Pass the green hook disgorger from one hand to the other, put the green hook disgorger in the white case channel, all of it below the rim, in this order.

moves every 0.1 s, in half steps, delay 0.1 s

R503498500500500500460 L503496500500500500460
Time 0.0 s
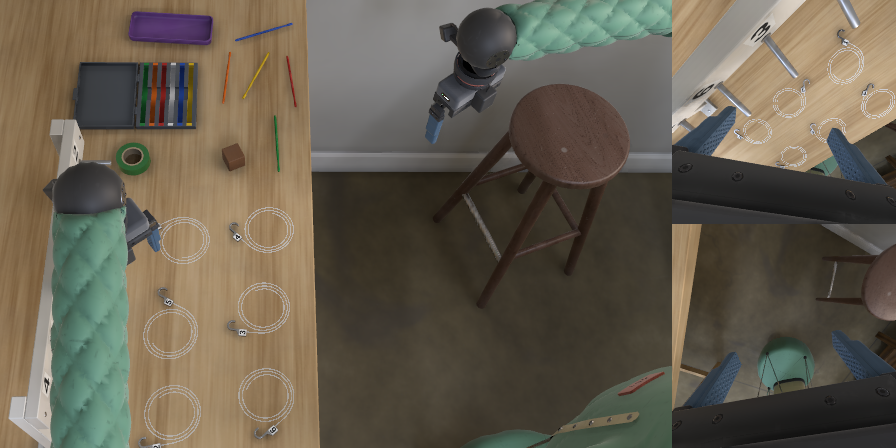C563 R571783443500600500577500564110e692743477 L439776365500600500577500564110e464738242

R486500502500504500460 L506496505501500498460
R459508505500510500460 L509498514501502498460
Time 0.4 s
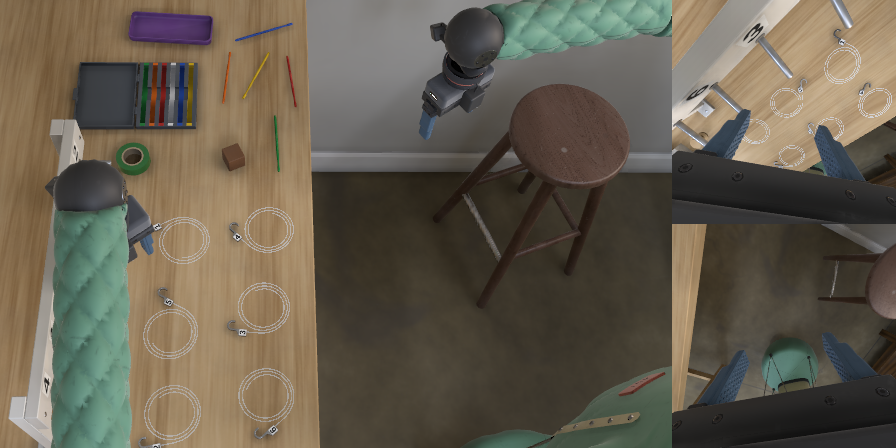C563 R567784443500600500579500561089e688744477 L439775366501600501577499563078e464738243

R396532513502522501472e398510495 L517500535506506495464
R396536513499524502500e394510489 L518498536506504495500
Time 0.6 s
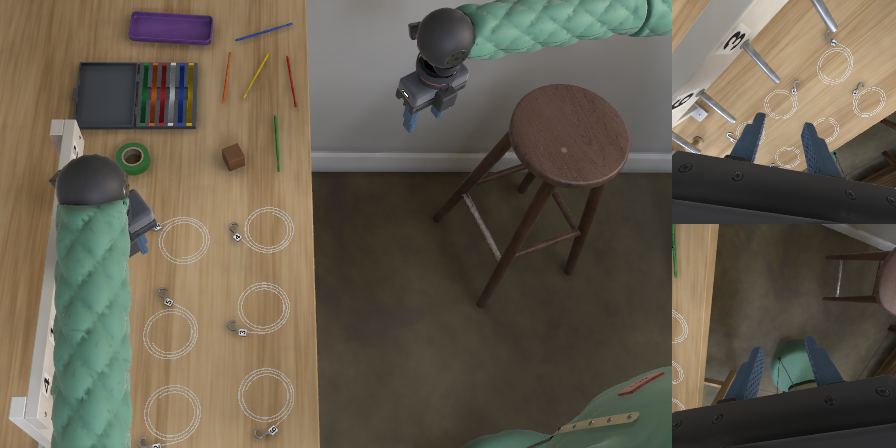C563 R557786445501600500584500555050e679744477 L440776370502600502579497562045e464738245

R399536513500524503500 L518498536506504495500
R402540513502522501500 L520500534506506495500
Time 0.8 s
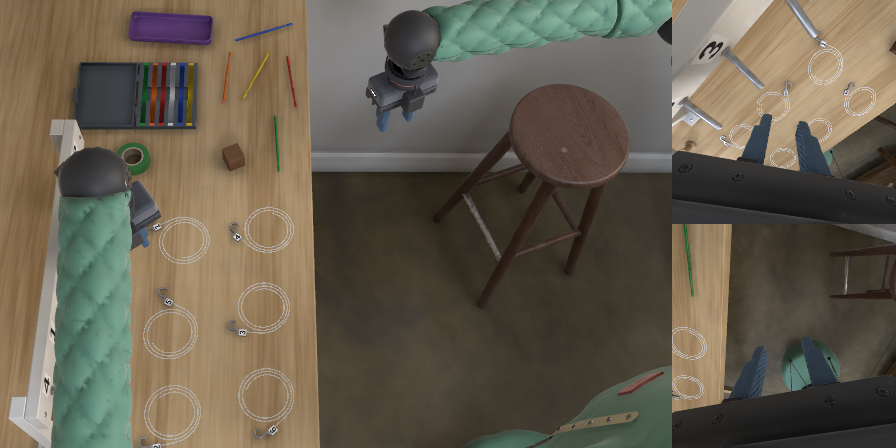C563 R543791447501600499589500545042e668745476 L442777375505600505580493560030e463738248

R399546513502522501500 L520500534505506494500
R401550514500522503500 L517502535505506494500
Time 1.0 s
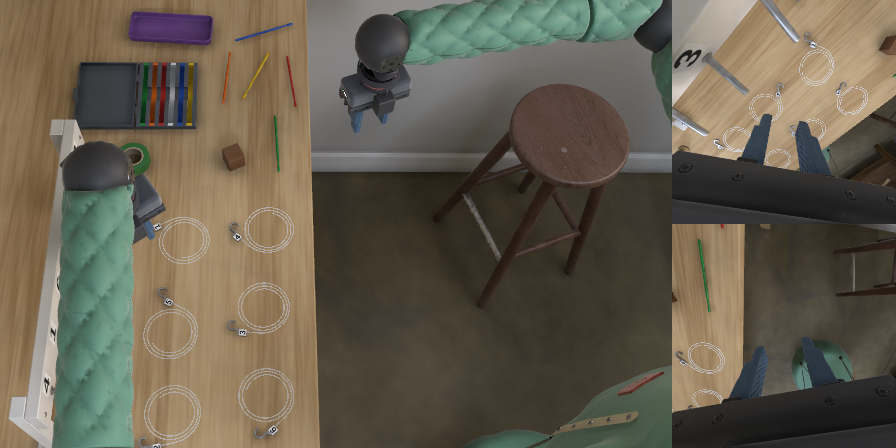C563 R532796448501600500593499538042e658746474 L444777378508599507581490558030e463738250

R403550514500522503500 L517502535506504495500e496500539
R406554513502522501500 L518502536506504495500
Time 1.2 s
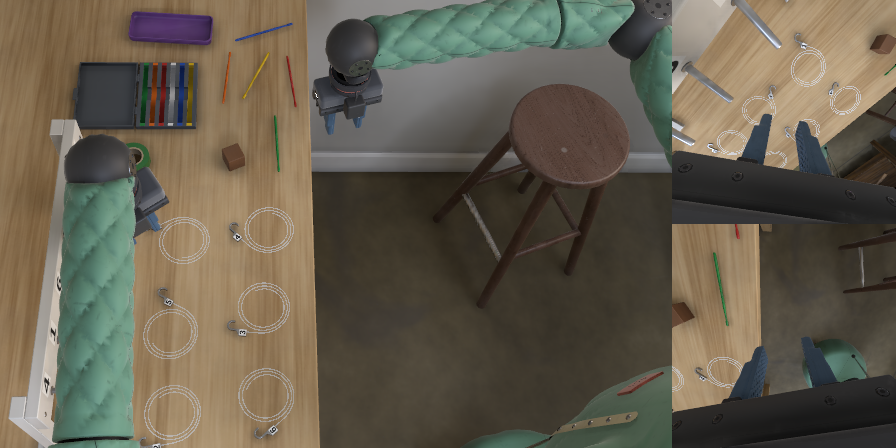C563 R521802450501600499595500530042e648749472 L445778382510599508582487556030e462739253

R407554512502522501500e400534464 L518500536506506495500
R407558512502522501500e399534459 L518502536506506495500
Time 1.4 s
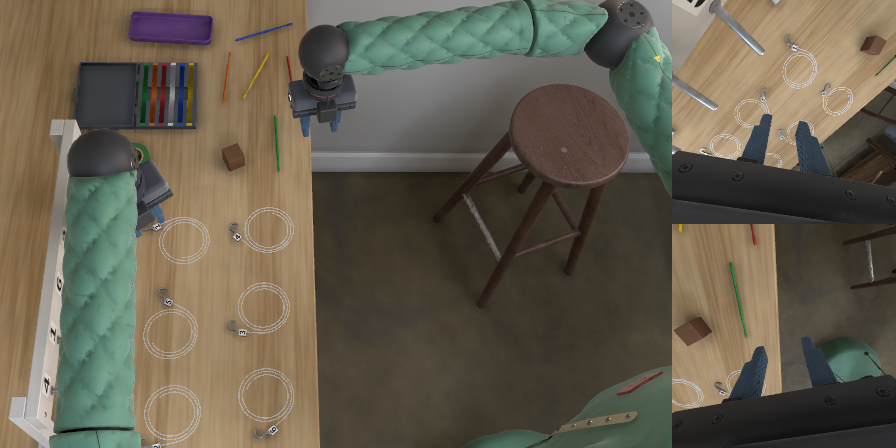C563 R511808451501600499597499522042e639752469 L447778386512599510582484554030e462738255

R417554512500518503500e412538461 L516500529505504496500
R436544510500514503500e424538465 L513502522504504495500
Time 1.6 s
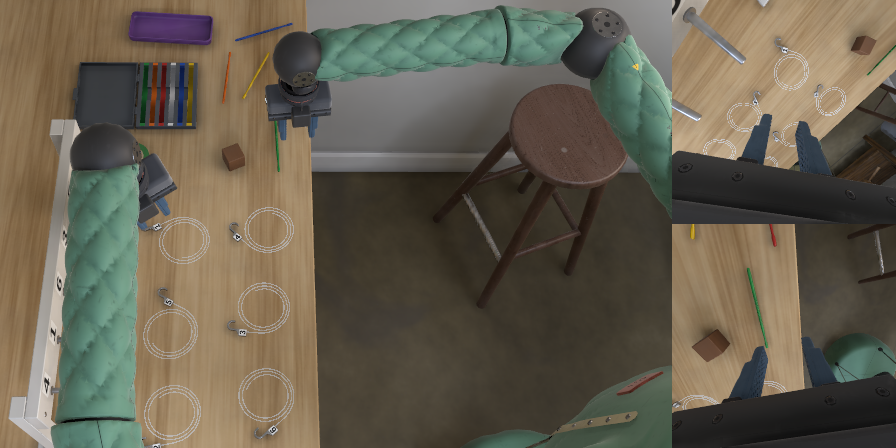C563 R501814452501600499599499515042e629755466 L448779390514598512583481552030e462738258

R465524507502508501500 L511498515502502497500
R486508502502504501500
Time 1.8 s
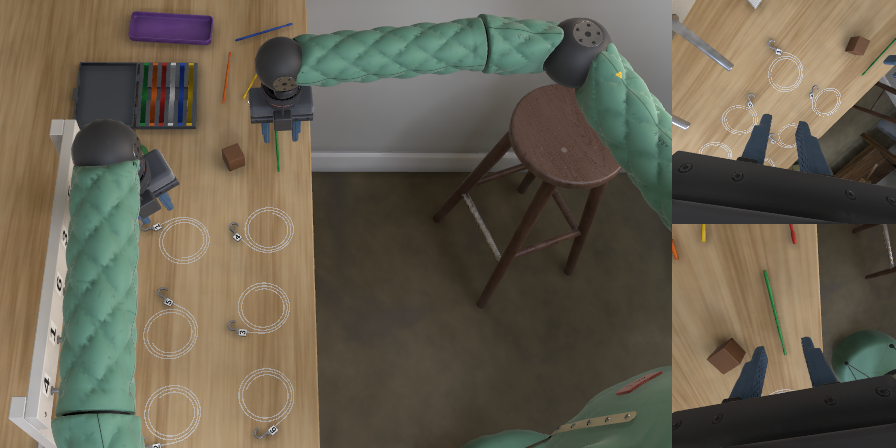C563 R495819454501600499599499510042e623758463 L449780392516598513584480551030e462739260

hold
hold
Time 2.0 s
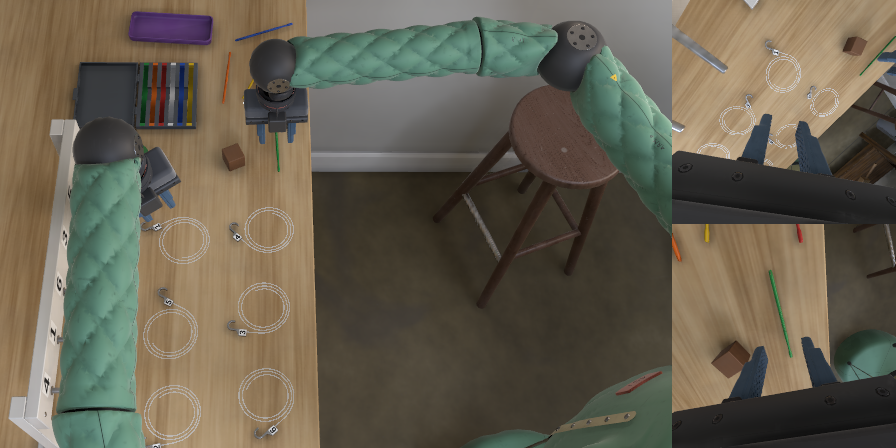C563 R493819454501600500600499509042e621758461 L450780393516598513583479551030e462739261

hold
hold
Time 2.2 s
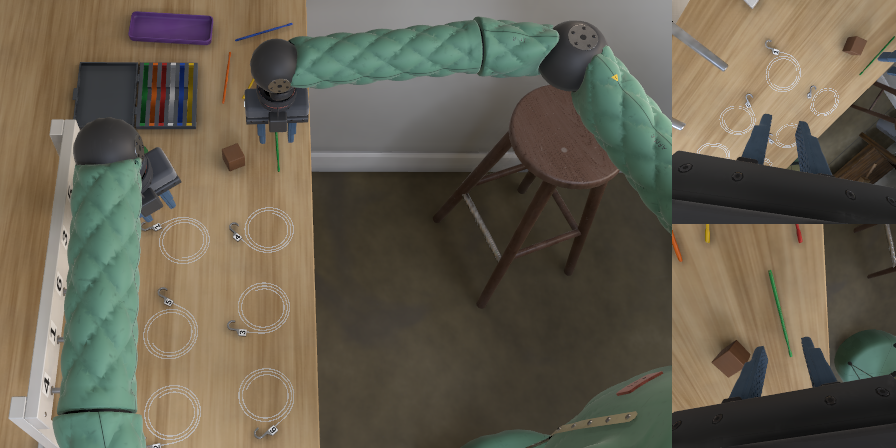C563 R494819454500600500600500509042e621758461 L450779392516598513583479551030e462739261

hold
R504496501
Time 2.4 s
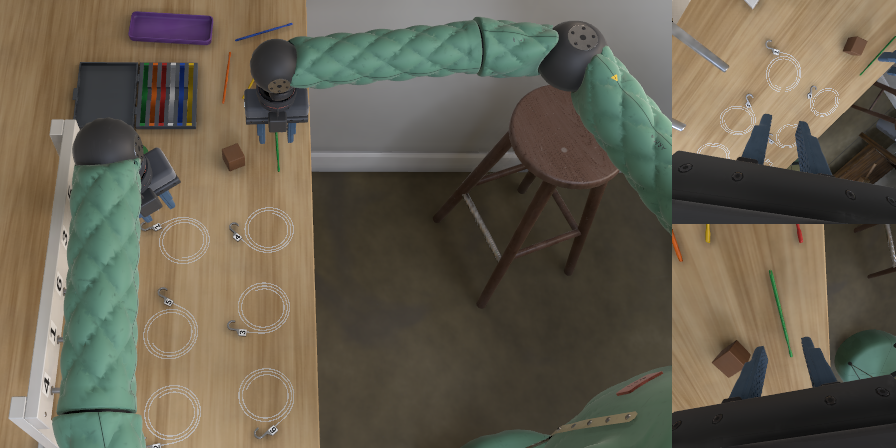C563 R493819454500600500600500509042e621758461 L450780392516598513583479551030e462739261

L506494499
hold
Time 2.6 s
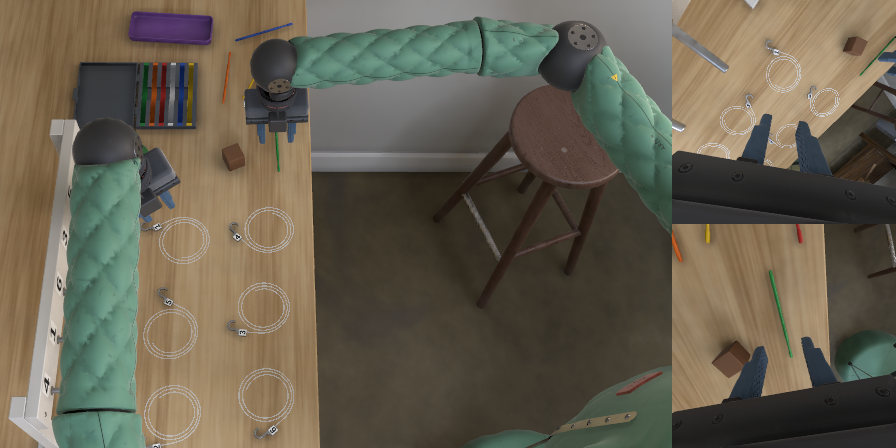C563 R494819454500600500600500509042e621758462 L450780393516598513583479551030e462739261

hold
R503496500
